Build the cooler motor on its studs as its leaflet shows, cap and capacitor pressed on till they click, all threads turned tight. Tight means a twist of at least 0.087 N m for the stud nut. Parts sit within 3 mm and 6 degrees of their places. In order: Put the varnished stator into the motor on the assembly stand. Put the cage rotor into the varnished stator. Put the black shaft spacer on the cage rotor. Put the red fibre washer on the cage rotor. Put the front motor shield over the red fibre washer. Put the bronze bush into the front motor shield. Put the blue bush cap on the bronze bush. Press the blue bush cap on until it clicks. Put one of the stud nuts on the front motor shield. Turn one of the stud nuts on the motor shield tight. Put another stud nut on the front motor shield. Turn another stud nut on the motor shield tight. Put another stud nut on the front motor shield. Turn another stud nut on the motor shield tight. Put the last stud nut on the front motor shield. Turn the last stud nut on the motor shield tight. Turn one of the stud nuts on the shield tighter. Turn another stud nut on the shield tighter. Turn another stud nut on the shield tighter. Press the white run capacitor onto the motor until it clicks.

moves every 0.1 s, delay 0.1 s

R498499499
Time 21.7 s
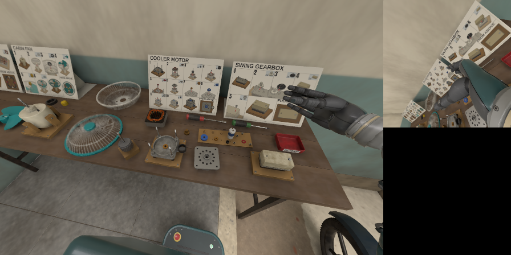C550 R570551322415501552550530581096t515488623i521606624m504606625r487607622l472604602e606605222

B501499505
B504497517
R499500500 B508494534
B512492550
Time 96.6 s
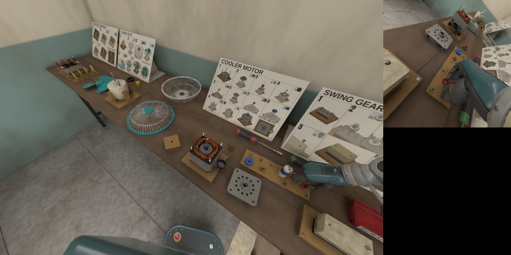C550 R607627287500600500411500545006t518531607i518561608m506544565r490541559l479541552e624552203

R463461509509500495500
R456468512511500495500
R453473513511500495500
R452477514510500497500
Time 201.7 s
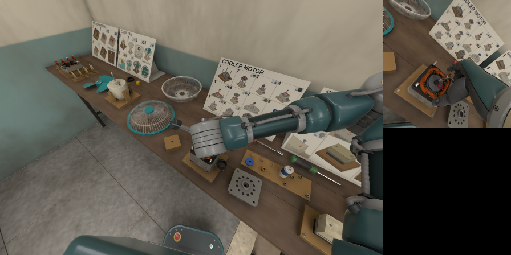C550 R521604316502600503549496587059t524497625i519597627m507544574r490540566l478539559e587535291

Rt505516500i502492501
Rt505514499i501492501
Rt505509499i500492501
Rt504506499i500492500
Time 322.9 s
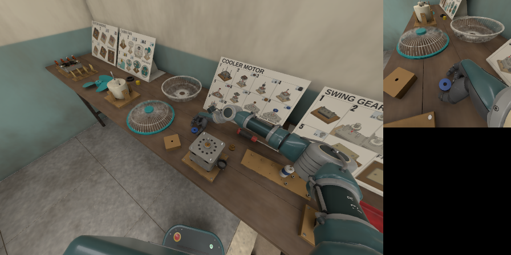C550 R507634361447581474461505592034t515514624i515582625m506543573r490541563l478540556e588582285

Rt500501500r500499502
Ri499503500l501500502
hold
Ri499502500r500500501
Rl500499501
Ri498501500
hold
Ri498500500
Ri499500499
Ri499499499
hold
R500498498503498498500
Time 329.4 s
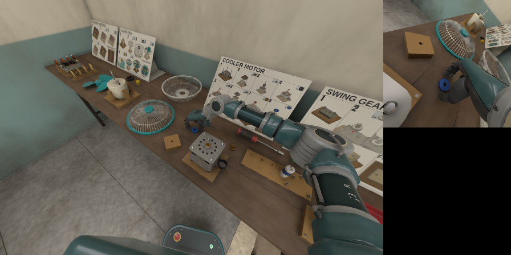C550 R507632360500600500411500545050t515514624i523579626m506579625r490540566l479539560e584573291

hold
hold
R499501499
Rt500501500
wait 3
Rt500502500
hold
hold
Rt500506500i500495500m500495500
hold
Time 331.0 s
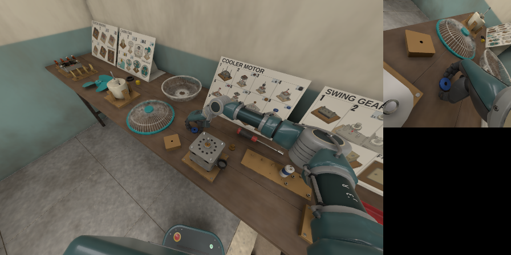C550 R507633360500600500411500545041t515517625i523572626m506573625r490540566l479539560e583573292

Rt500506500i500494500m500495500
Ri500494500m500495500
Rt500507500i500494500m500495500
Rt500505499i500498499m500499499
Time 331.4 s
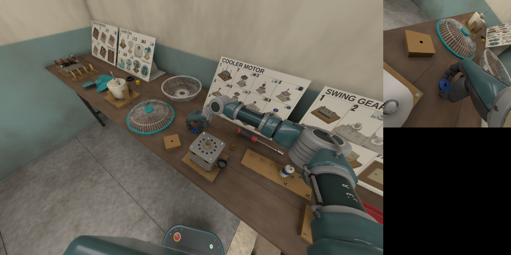C550 R507633360500600500411500545033t515519625i524565626m506567626r490540566l479539560e583573292

Rt501512497i499496498m500497498r500500498l500500498
Rt501519495i499494497m500494497r500500497l501500497
Rt501520496i499492498m500492498r500500497
Rm500492497r500500497l501501497
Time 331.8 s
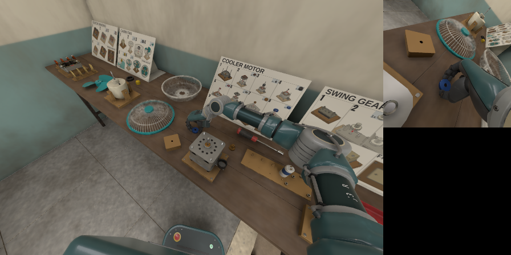C550 R507633360500600500411500545029t515521624i524564625m506567625r490540564l479539558e583573292

Rr500500497
Rt501517496i498491497r500500497l500500498
Rr500500497l500500498
hold
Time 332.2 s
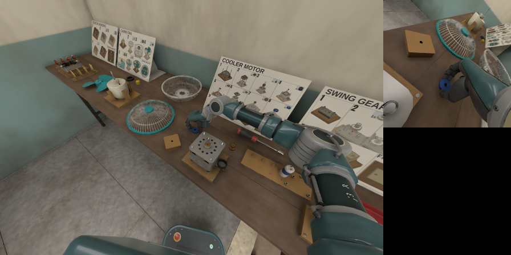C550 R507633360500600500411500545028t515521624i523563625m506566625r490540560l479540554e583573291

Rr500501497l500501498
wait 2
R499494499t502518496i499492498r500501499l500501498
R499484499
R499467499e504483502
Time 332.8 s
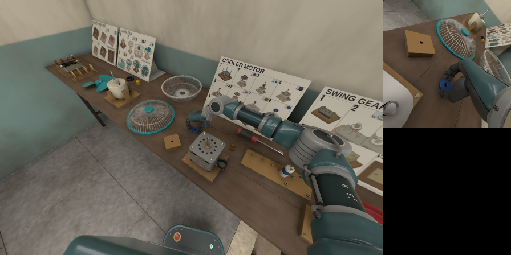C550 R507632360500600500411500545028t515521624i523563625m506566625r490541557l478541552e583573291

R499454498r499501499e505476503
R500448497e506474502
R501450494e507476500
R502452487502500501500e513477495
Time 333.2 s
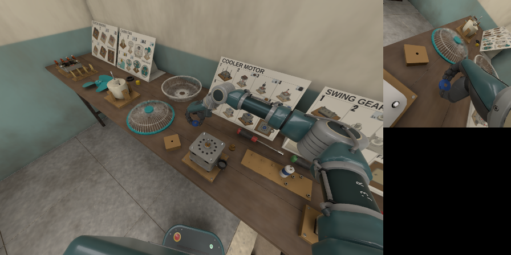C550 R507616360500600501411500545028t515522624i524563625m506566625r490542556l478542551e586564292

R504456478505500501500e521479488
R508464467506500501500e529483480
R510471458505500501500
R510478454
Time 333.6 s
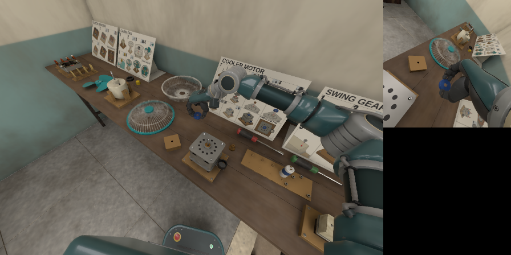C550 R509597351498600507411496545028t515522624i524563625m506566625r490542556l478542551e594555287

R510483453
R510487453497500499500
R510490454495500499500
R508493461494499498500
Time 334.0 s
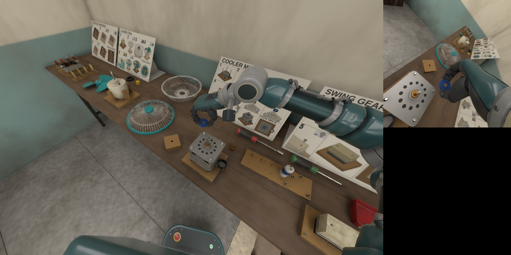C550 R513589332498600508411495545028t515522624i524563625m506566625r490542556l478542551e605551276

R507497470493499498500e510493487
R503502482
R500505492
R499504497499500500500
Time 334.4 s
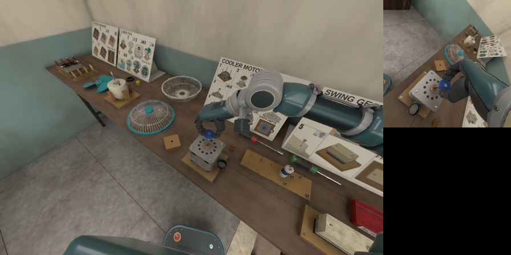C550 R516588319500600501411499545028t515522624i524563625m506566625r490542556l478542551e610550271

hold
R499500499
hold
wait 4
R497505499
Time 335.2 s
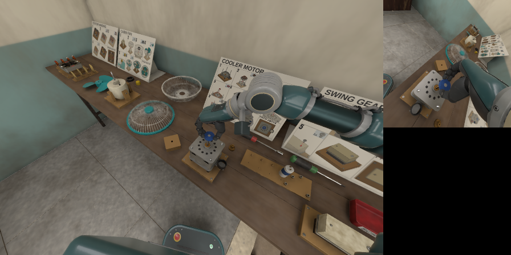C550 R517589318500600500411500545028t515522624i524563625m506566625r490542556l478542551e610550270

R497510499
R497510499
R498506500
hold
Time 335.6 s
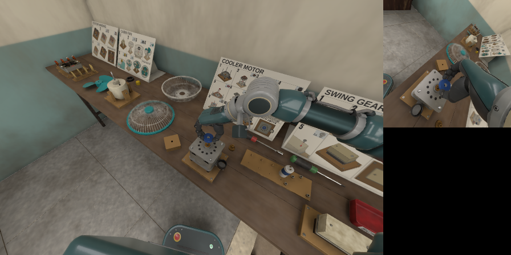C550 R516592318500600500411500545028t515522624i524563625m506566625r490542556l478542551e610552271

R499501499
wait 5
R499500499
R499501499
R499503499
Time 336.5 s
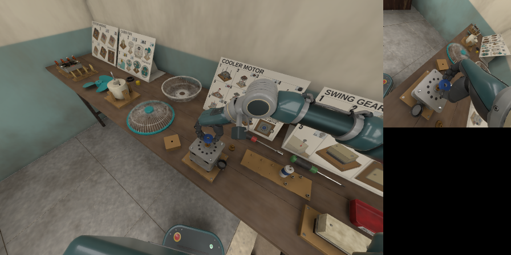C550 R516593318500600500411500545028t515522624i524563625m506566625r490542556l478542551e610552271

R499504499
R499504499
R499503499
R499502499
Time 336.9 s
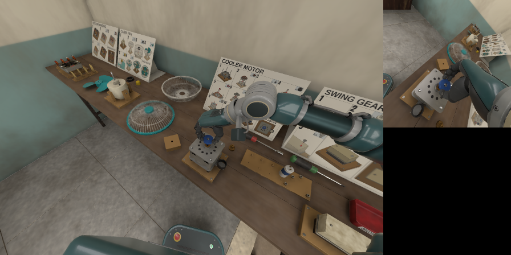C550 R516595318500600500411500545028t515522624i524563625m506566625r490542556l478542551e610553271

hold
hold
hold
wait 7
R498506499
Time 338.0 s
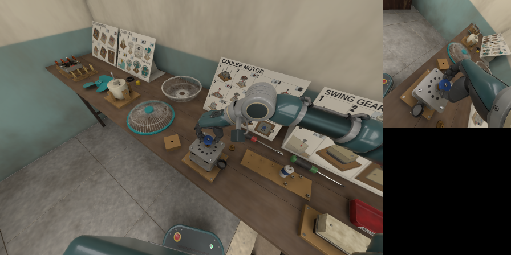C550 R516595318500600500411500545028t515522624i524563625m506566625r490542556l478542551e610553270

R498514499
R499516499
R499514499
R499510499
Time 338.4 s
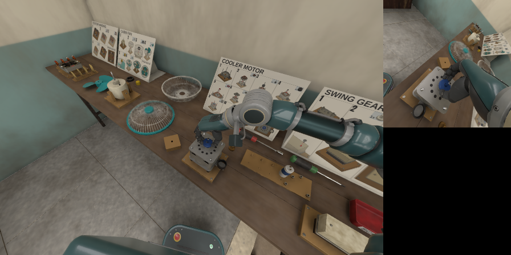C550 R516601318500600500411500545028t515522624i524563625m506566625r490542556l478542551e610556270

R499507499
hold
hold
Rt502512498i499494498m500495499r500501499
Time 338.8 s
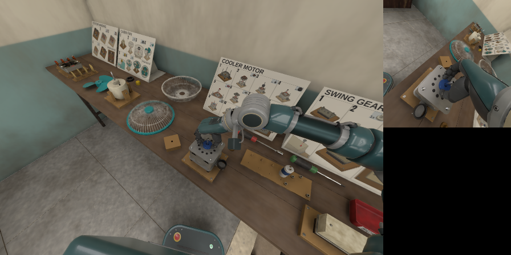C550 R516603318500600500411500545028t515522624i524563625m506566625r490542556l478542551e610557270

R498500500
hold
hold
R499500499
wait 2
Rt500506499i500497499m500497499
Rt500499500i500499500m500499500
Ri500501500m500501500
Rt500499500i500502500m500502500
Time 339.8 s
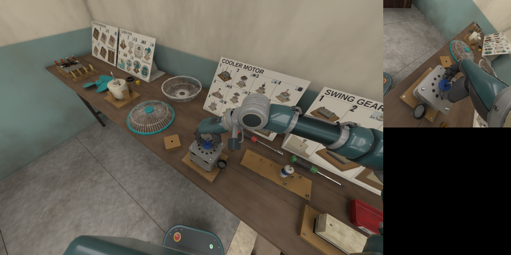C550 R516603318500600500411500545031t516519625i524564625m506567625r490543556l478542551e610557270

Rt500499500i500503500m500503500
Rt500498500i500503500m500503500
Rt500497500i500508500m500506500r500498504l500499503
Rt500499500r500499504
Rt500502500m500503500r500498507l501498506
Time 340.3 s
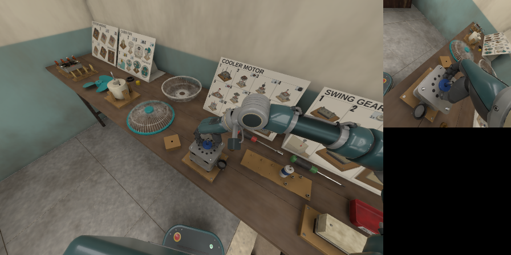C550 R516603318500600500411500545038t516517625i524569625m506571625r490542556l478541551e610557270

Rl501499504
Rr500500503l500500503
Rt499501500r500500502l500500502
R499498499t499501500r500500502
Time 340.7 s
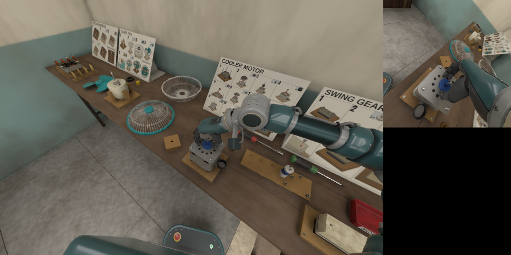C550 R516603318500600500411500545040t516519625i524574625m506574625r490541563l478540557e610557270

R500496499
R501493499r500500502l501500501
R501491499
R501492499l500500501
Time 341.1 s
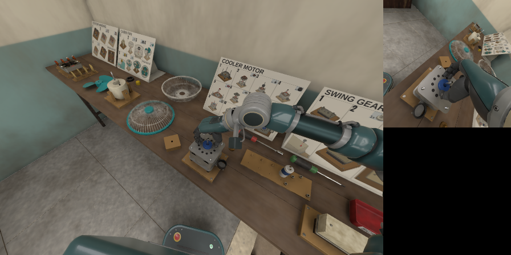C550 R517602318500600500411500545039t515519625i524574625m506574625r490541565l478539558e610557270

hold
hold
hold
Rt500506500i500494500m500494500l501500500
R499499499t500512500i500489500m500488500
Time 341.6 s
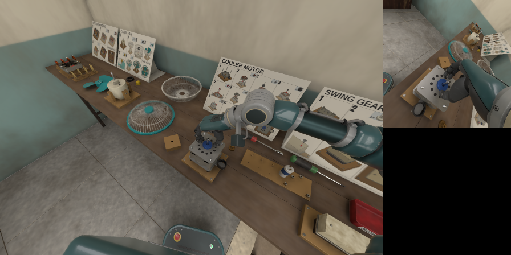C550 R517600318500600500411500545039t515519625i524574625m506574625r490541566l478539559e611556269

Rt500504500i500498500m500498500
Rt501509498i499496499m500496498r500500498l500500499
Rt500503500i500496500m500496500r500499500l500499500
Rt500503499i500497499m500497499
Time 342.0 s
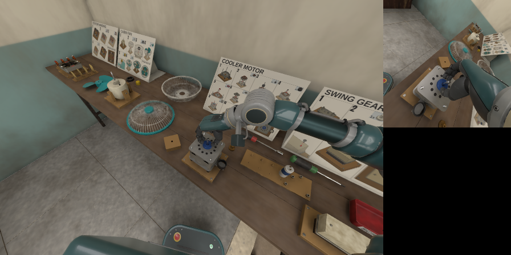C550 R517600318500600500411500545025t515528624i524567625m506567625r490541566l479539559e611556269

Rt500507498i499496499m500496499r500500498l500500499
Rt500501500i500498500m500498500r500501500l500500501
Rt500503499i500498500m500498500l500501500
Rt501507498i500496499m500496499r500500498l501501498
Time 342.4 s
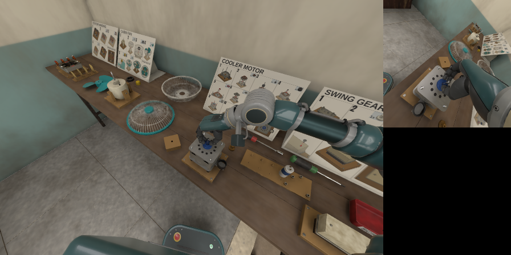C550 R517600318500600500411500545012t515534623i523562624m506562624r490540565l478539559e611556269

Rt500498500i500501500m500501500r500500501l501500500
Rt500502500i500499500m500498500r500500499l501500500
Rt500507498i499497499m499496499r500500498l500500498
Rt501512497i499494499m499494498
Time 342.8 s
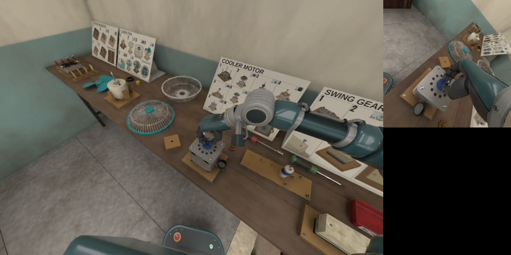C550 R517600318500600500411500545011t516535623i524561624m506561624r490541565l479539559e611556269

Rt499494502i500502501m500503501r500500502l500500502
Rt499490503i501504502m501505502r500500502l500499502
Rt499488503m501505502r500500502l500500502
Rt500496501r500500501l500500501
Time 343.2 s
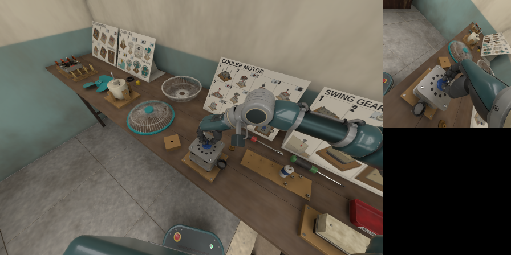C550 R517600318500600500411500545010t515535624i523560625m506560625r490540565l479539559e611556269

Rm500500501
Rt500502500m500499500
hold
R498501499t500501500
R498503499
R499505499
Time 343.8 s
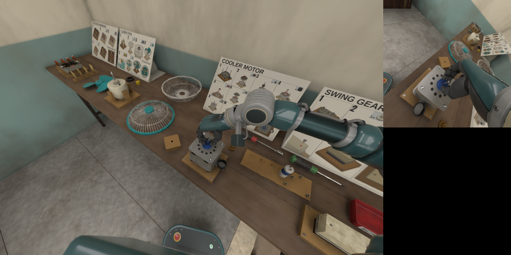C550 R517600318500600500411500545014t515532625i524561626m507561625r490540566l479539560e611556269

R499505499
R499504499
R499504499
R499506499m500501500e501500499
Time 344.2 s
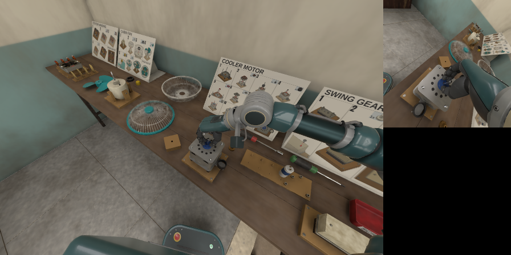C550 R517601318499600500411499545014t515532625i524561625m507561625r490540566l479539560e611557269

R499507499i500501500e500499500
R500507499
hold
Rm500502501
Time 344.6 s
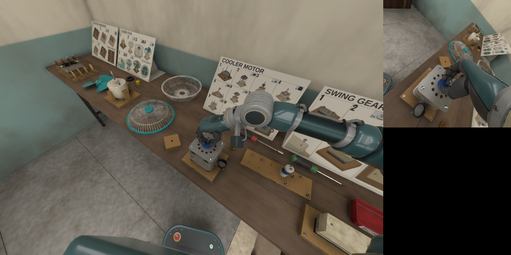C550 R517601318499600501411499545014t515531625i523561625m506561625r490540566l479539560e611555270

Ri500502501
hold
Rt500501499
Ri501502501
R500504499t500496500i501508501m499507502
R500500499t500495500i501509501m499508502
R499491499t500496500i500510501m499509502
R498479500i500505500
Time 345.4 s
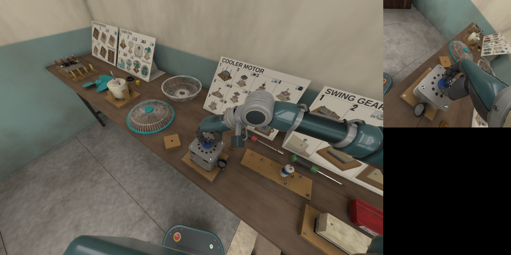C550 R517600318499600500411499545021t515529624i524565625m506564625r490540566l479539560e611555269

R498473499i500498499m501501499
R499474498m501497499
R499481498i500497500
R499488499
